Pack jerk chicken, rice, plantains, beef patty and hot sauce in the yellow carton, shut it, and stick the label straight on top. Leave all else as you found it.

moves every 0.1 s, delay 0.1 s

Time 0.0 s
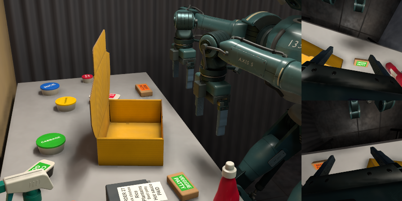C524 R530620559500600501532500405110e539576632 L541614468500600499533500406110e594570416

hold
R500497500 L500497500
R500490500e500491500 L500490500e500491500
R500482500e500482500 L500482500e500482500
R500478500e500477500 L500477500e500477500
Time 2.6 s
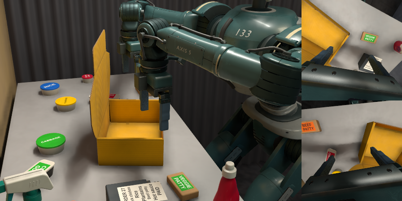C524 R486610546500600501540500408110e490567620 L504604456500600499541500409110e561560408

hold
hold
hold
R495501508500501500464 L503499498500504500460
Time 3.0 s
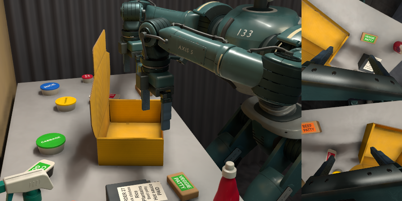C524 R487610546500600501540500408110e490567620 L505604457500600499541500409110e561560408

R488503518500502500500 L507499495500508500460
R480505530500504500500 L511498492500513500460
R474506539500506500500 L514497490500517501460
R470507545500507500500 L514497490501520501460
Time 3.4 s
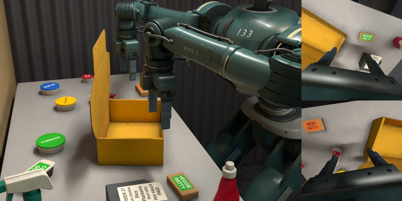C524 R479612557500600500535500406082e496569629 L509603454499600499524500403079e566561406

R469507547500508500500 L514498490501520500461
R469507547500509500500 L513498491500520500500
R470507546501509501500 L512498491500520500500
R469507547501510501500 L511498492500520501500
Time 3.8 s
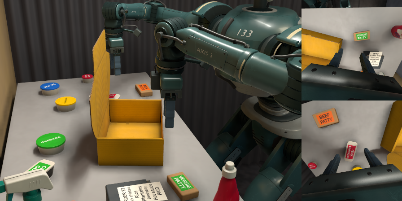C524 R466615577500600500523500403074e506572639 L514602450498600500495500400043e572563402

R469507546500510500500 L511498492501520501500
R468507546500510500500 L511497492500520500500
R469507546500510501500 L511498492500520500500
R469507547501510501500 L510498493500520500500e512500496
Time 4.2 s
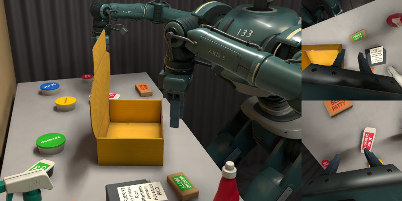C524 R453618596501600500509500400074e511573642 L519601446498600501467500406040e577564400

R469507547500509501500 L511498493501520500500e514499496
R469508546500509500500 L510498492500521501500
R469508546501508500500e493499494 L510498492500520501500
R469508544501507501500e490498492 L510498493500520500500
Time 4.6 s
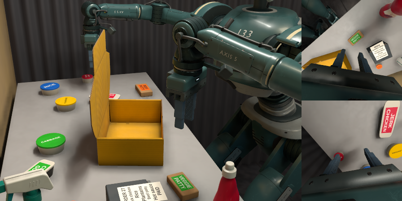C524 R441621616501600500496500400074e510573642 L523601443497600502441500419040e583564399

R471509541500506501500e488499491 L511498493501520500500
R479511530500505501500e489501492 L511498492501520501500
R487512518e492501495 L511498492500520501500
R494508507501501500500 L510498492500520501500
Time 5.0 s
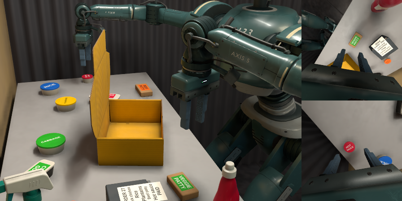C524 R432625629500600499489499401074e506573638 L528600440498600503420500440040e589565397

L511498492500521500500
L512498492500520500500
L512498491500520500500
L512498491501520501500
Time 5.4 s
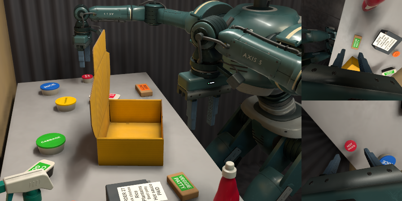C524 R431626630500600500489500401074e505573638 L532599437498600504406500465040e594566396

L513497491501520501500
L514497490500520501500
L514497490500519500500
L512498491500515500500
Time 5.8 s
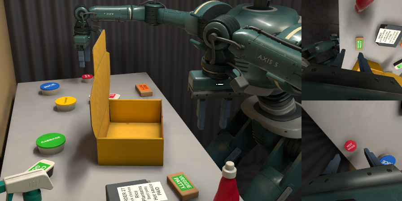C524 R431626629500600500489500401074e505573638 L538598433499600505400499493040e601567396

L509498493500511500500
L505499496500506500500
L502500499
hold
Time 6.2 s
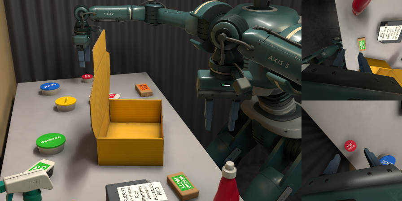C524 R431626629500600500489500401074e505573638 L541597431499600505400499504040e604568396

hold
R501511501500500500497
R502522502
R502534502500500500497
R501539502500500500497
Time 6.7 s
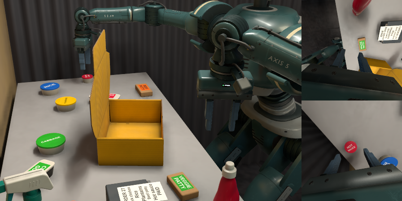C524 R432632630500600500489500401070e506575638 L541597431499600505400499503040e604568396

R501534501500500500497
R501525500500500501497
R500512500500500501497
R500504500500500500497
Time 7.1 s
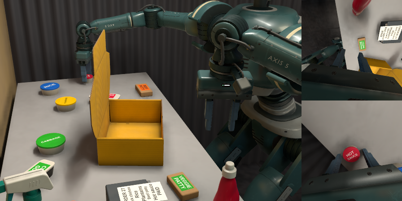C524 R432644630500600500489500401064e506577638 L541597431499600505400499503040e604568396

R499500500500500500497
R500500500500500500497
R500500500500500500497
R500500500500500500497
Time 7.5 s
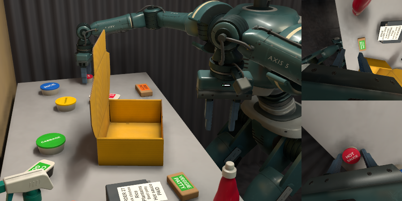C524 R432645630500600500489500401058e505577638 L541597431499600505400499503040e604568396

R500500500500500500497
R500500500500500500497
R500500500500500500497
R500500500500500500497
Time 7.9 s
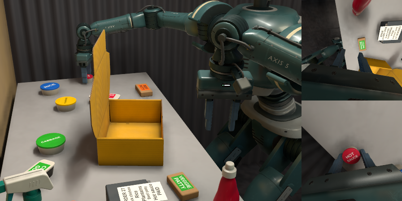C524 R432645630500600500489500401052e505577638 L541597431499600505400499503040e604568396

R500500500500500500497
R500500500500500500497
R500500500500500500497
hold
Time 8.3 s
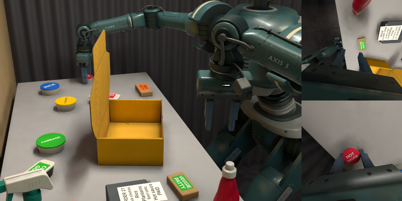C524 R432645630500600500489500401047e505577638 L541597431499600505400499503040e604568396

R500500500500500500497
hold
R500500500500500500497
R500498500
R500490500
R502481498
R511475486
R521475473500499500500
